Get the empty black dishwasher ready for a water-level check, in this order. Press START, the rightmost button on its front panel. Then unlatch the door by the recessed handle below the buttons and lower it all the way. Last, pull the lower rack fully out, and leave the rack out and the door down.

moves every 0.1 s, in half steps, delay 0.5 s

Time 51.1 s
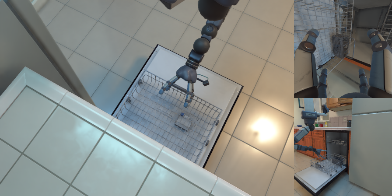C570 R532771350458556428419441502150t500414647i586500646m500586646r414500647e590713449

done
